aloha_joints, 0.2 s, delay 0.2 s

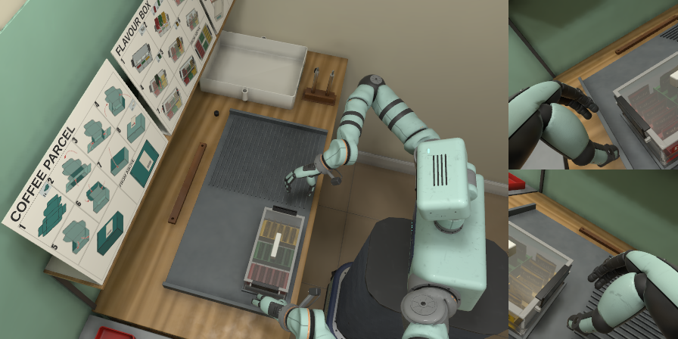R joints 85 70 -60 136 81 -86 123, 472 -98 169, 1 34 -94, 100 -1 1, 49, tips 12 9 105, 18 70 106, 3 71 105. L joints 80 106 -68 134 89 -47 79, 473 262 170, 0 -34 -94, -100 0 -1, 49, tips 13 -9 104, 18 -70 105, 3 -70 105. Torso joints 154. Base. Camera 472 567 1343, 11 -51 -85, -97 -26 2
[1.404, 1.852, -1.184, 2.332, 1.547, -0.819, 1.385, 0.61, 0.013, -0.009, 0.104, 0.018, -0.070, 0.105, 0.003, -0.070, 0.105, 1.476, 1.229, -1.048, 2.379, 1.421, -1.499, 2.140, 0.61, 0.012, 0.009, 0.105, 0.018, 0.070, 0.106, 0.003, 0.071, 0.105, 0.154, 0.000, 0.000, 0.000]

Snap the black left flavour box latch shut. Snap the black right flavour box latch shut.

[1.443, 1.997, -1.147, 2.350, 1.786, -0.823, 1.199, 0.62, 0.013, -0.008, 0.104, 0.018, -0.071, 0.105, 0.003, -0.071, 0.105, 1.533, 1.353, -0.987, 2.444, 1.574, -1.491, 2.109, 0.63, 0.013, 0.008, 0.105, 0.018, 0.071, 0.106, 0.003, 0.071, 0.105, 0.154, 0.000, 0.000, 0.000]
